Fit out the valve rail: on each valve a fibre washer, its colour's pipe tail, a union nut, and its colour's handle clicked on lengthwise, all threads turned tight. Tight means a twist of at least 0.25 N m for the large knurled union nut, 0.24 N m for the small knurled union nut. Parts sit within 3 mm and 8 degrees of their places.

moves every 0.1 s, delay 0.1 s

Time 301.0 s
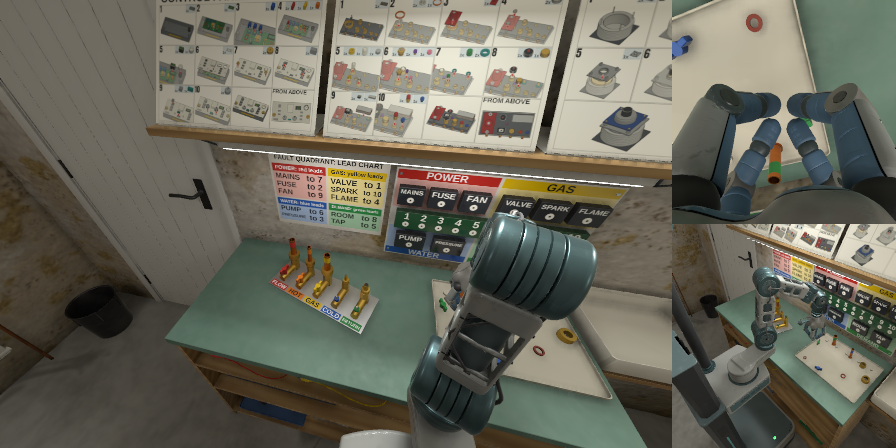C537 R595652354499600500475500597016t500483658i517500657m500517657r482500657e559553302

R552507483
R552507483
R552507483
R552507483
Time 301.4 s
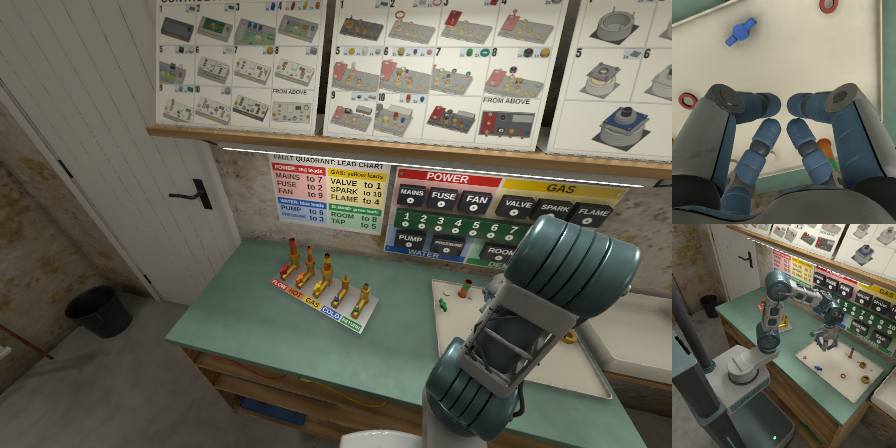C537 R617655347499600500475500597016t500483658i517500657m500517657r482500657e573554304

R552507483
R552508483
R548511485
R541515487
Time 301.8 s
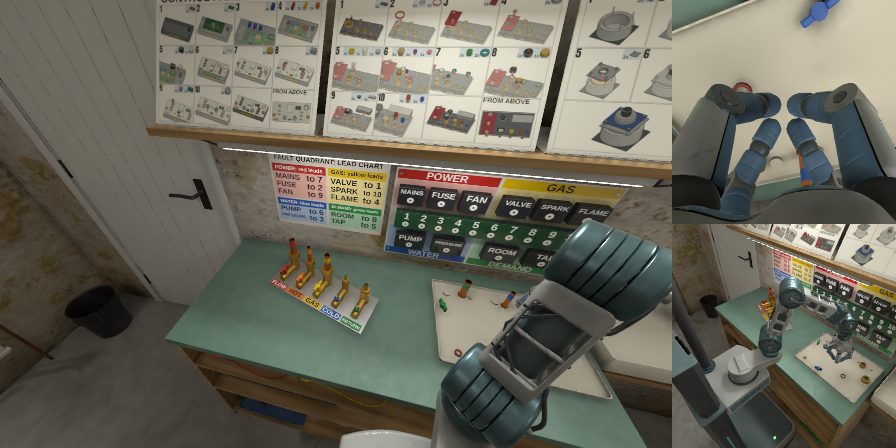C537 R640659340499600500475500597016t500483658i517500657m500517657r482500657e589557305

R525518492
R511517497
R502510500
hold
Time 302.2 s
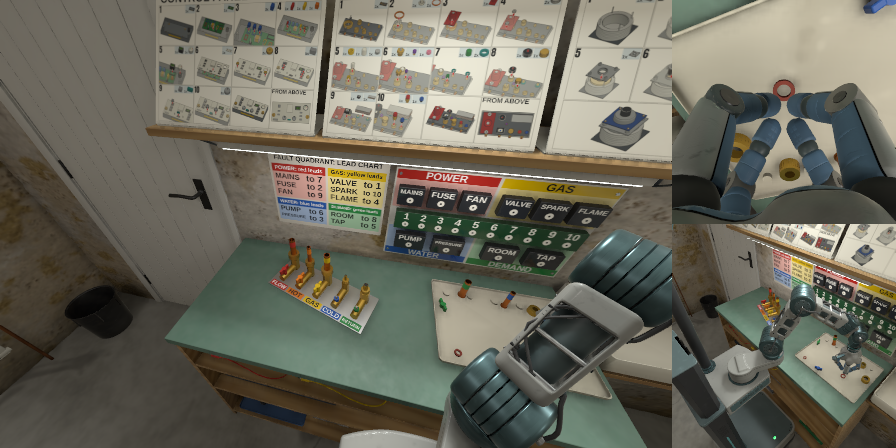C537 R652666337499600500475500597016t500483658i517500657m500517657r482500657e600562306

hold
hold
R499507500
R499514500
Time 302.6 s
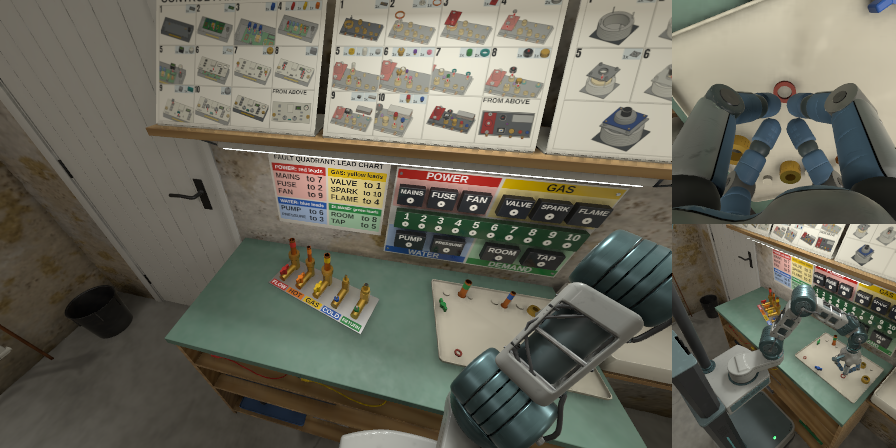C537 R652666337500600500475500597016t500483658i517500657m500517657r482500657e600562306

R499520500
R500522500
R500520500
R500515500
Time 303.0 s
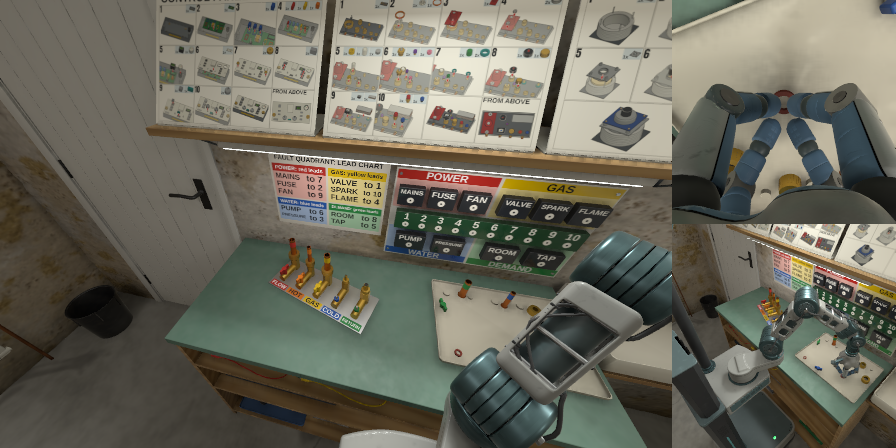C537 R652674337500600500475500597016t500483658i517500657m500517657r482500657e603564308

hold
R499502500
Rt500505500i496500500m500496500r505500500
hold
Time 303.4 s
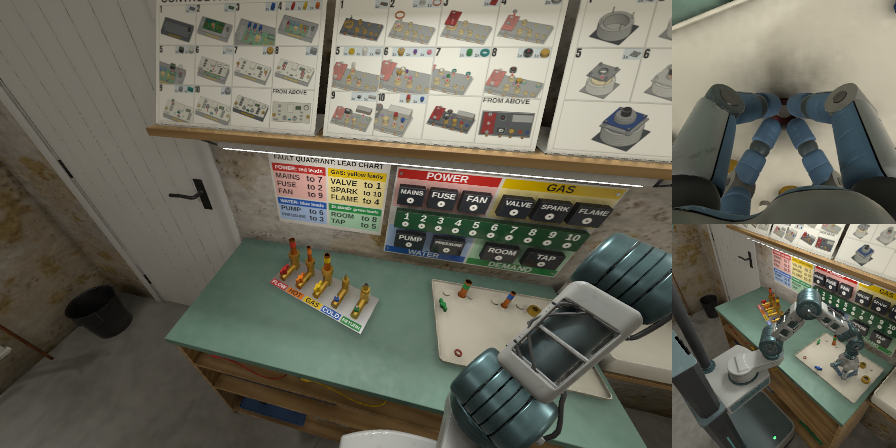C537 R652678337500600500475500597016t500483658i517500657m500517657r482500657e605565309

Rt500505500m500496500
Rt500506500i496500501m500495500r505500500
Rt500501500i496500501m500500501r502500500
Rt500502499i499500500m500498499
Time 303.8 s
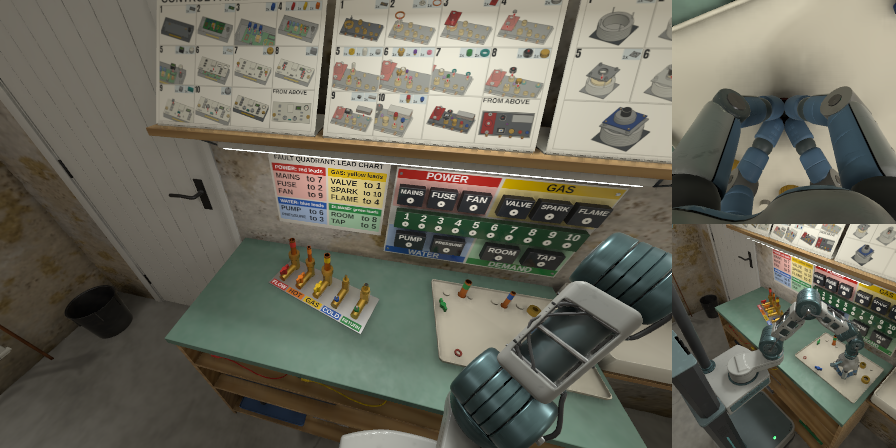C537 R652677337500600500475500597008t500487658i514500657m500514658r486500658e605565309

Rt500507496i491500495m500490495r510500495
Rt500513492i484500489m500482489r518500489
R500502501t500517490i478500485m500476485r524500485
R500498501
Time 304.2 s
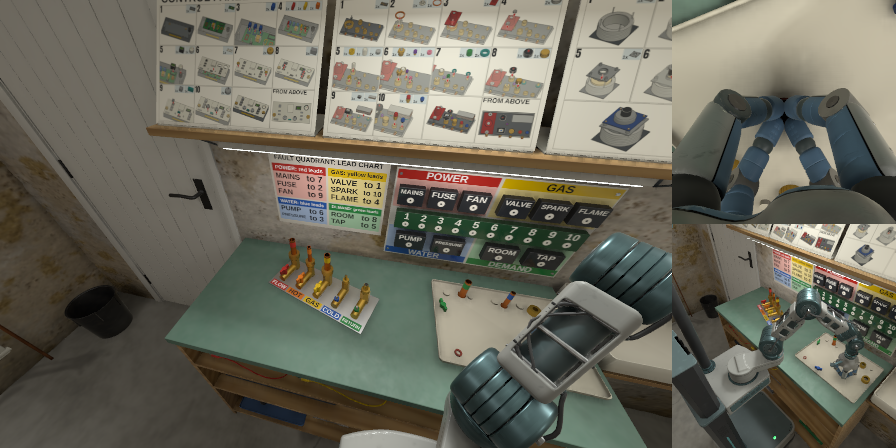C537 R652677337500600500475500597008t500487658i513500658m500514658r486500658e605565309

R500494500i478500486
R500488500
R500486500
R500487500
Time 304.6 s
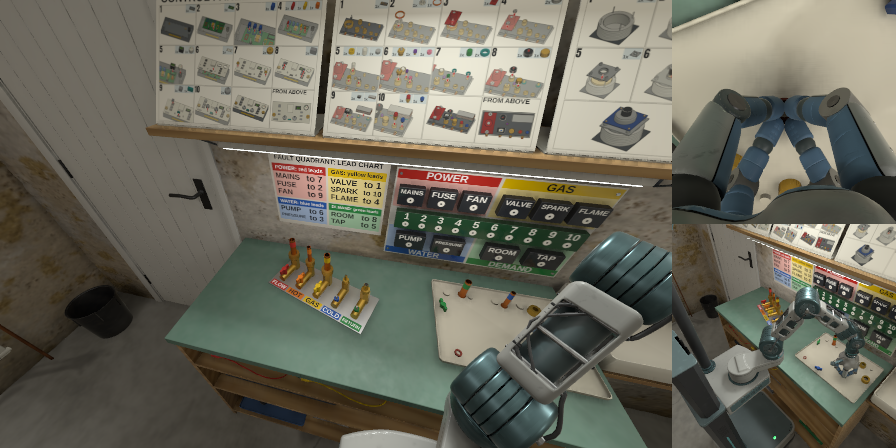C537 R651674337500600500475500597008t500487658i513500658m500514658r486500658e603564308

R500489500
hold
R500498500
hold
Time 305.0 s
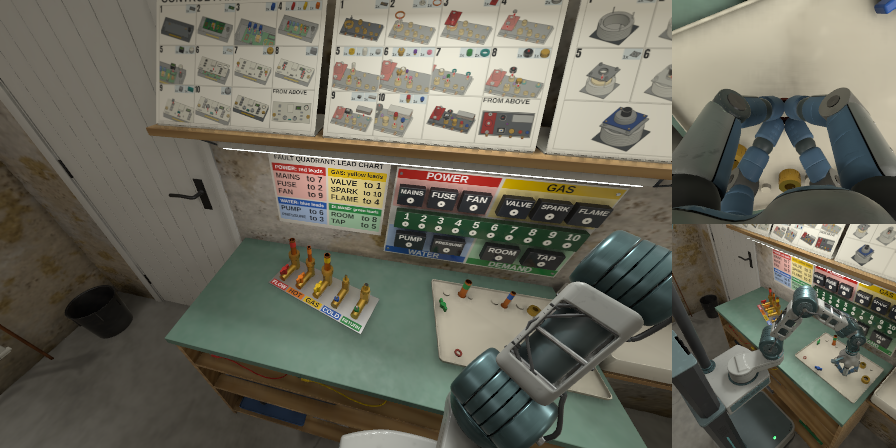C537 R651670337500600500475500597008t500487658i513500658m500514658r486500658e601563307

hold
R500492500
R497485501
R484482505
R469484511
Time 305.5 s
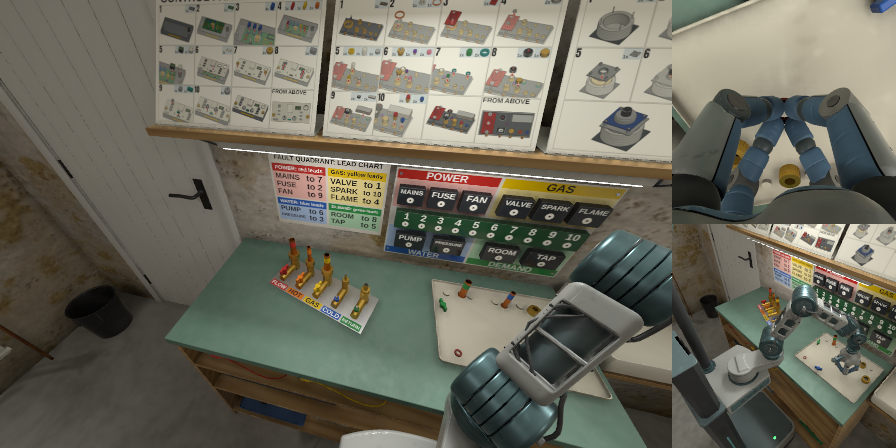C537 R651667337500600500475500597008t500487658i513500658m500514658r486500658e600562306

R457487515
R452490516
R450492517
R449493518
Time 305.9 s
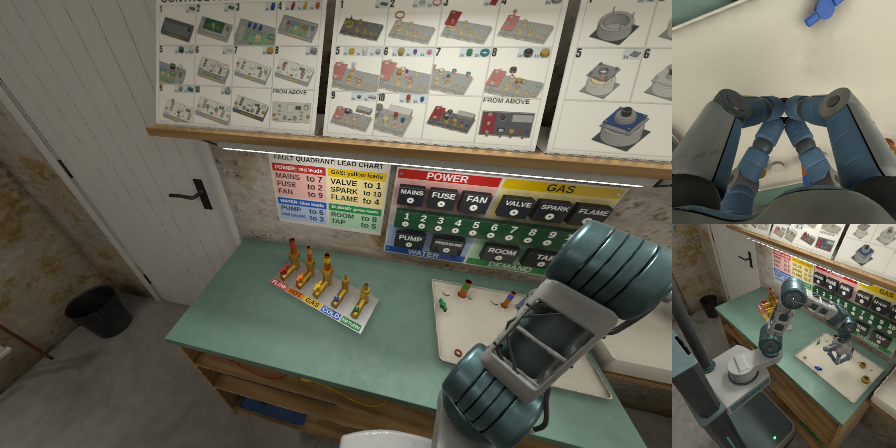C537 R635661342500600500475500597008t500487658i513500658m500514658r486500658e586557306

R449493517
R450493517e464496500
R450492517e465497500
R449492517
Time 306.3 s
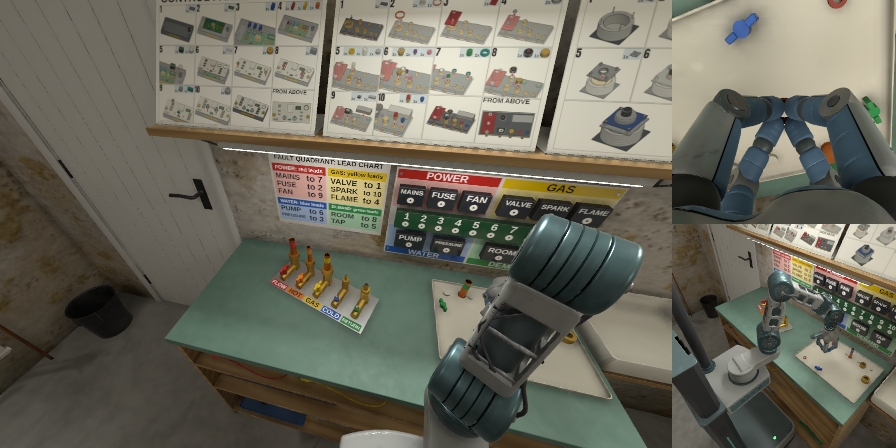C537 R613658349500600500475500597008t500487658i513500658m500514658r486500658e571554305

R450492517
R450493517
R449493518
R449493517
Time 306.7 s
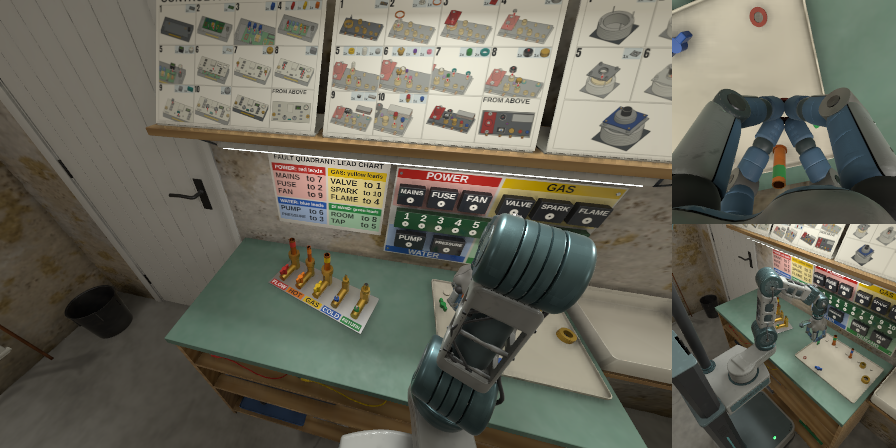C537 R592655356500600500475500597008t500487658i513500658m500514658r486500658e558553304

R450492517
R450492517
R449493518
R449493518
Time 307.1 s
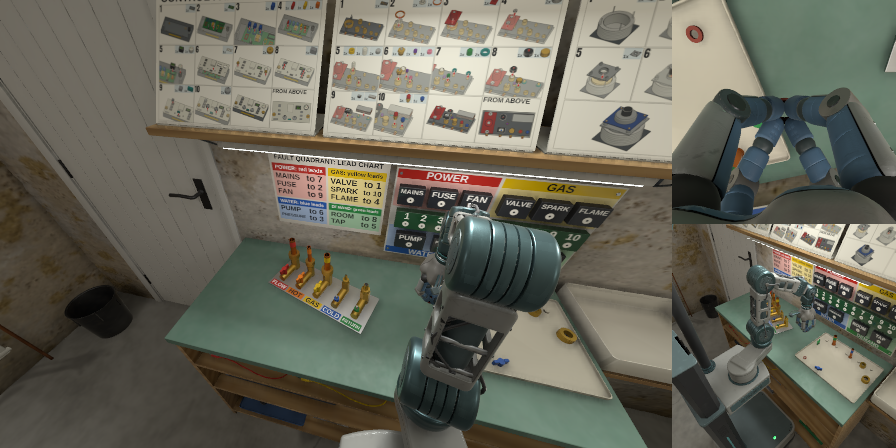C537 R570652363500600500475500597008t500487658i513500658m500514658r486500658e548553303

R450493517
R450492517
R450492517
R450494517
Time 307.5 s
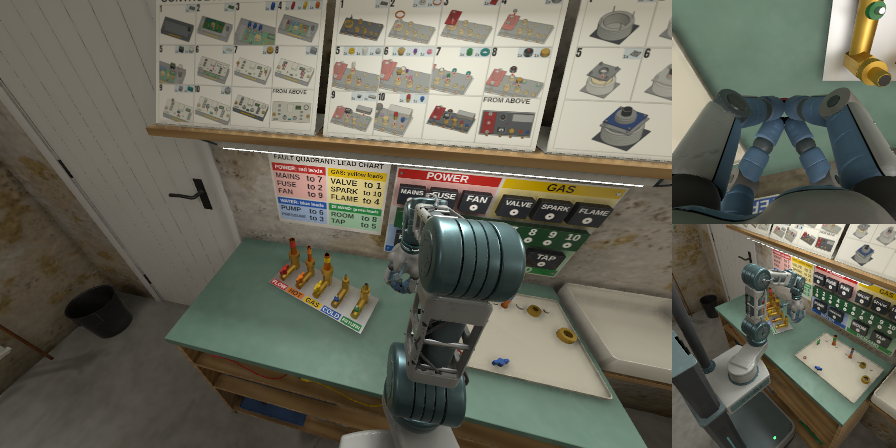C537 R549649371500600500475500597008t500487658i513500658m500514658r486500658e540553306

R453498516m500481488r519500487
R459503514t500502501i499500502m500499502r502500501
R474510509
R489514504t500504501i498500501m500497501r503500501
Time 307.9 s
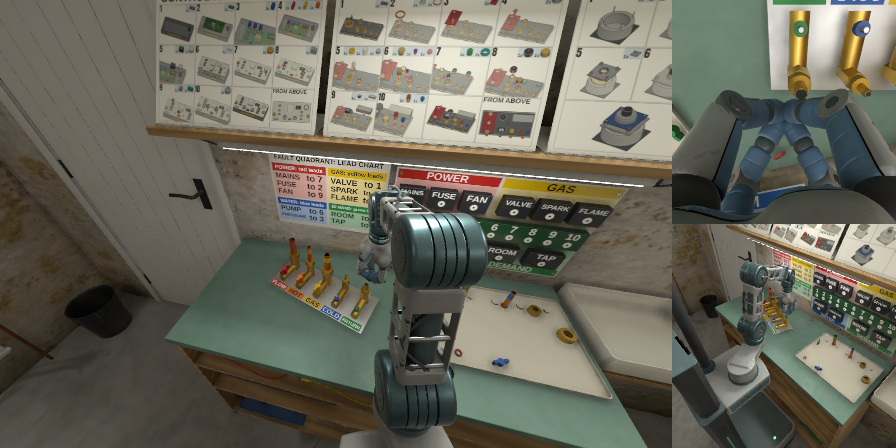C537 R529648377500600500475500597001t500490657i511500656m500510656r490500657e533555311

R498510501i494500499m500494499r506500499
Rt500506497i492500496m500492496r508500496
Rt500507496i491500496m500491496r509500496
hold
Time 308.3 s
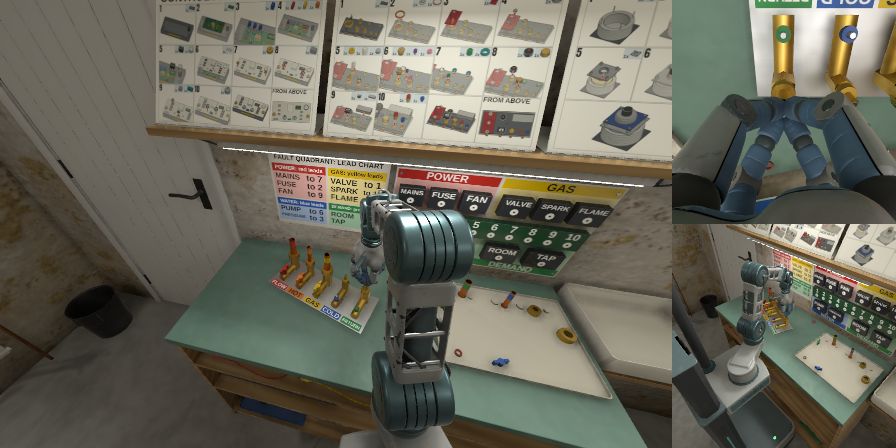C537 R526652378500600500475500597003t500490659i511500659m500511659r489500659e532556313

Rt500507497r509500496
R503500501t500501499i498500498m500497498r503500498
R508500502t500473505i525500505m500525505r475500505
R514500504t500444504i555500504m500555504r445500504
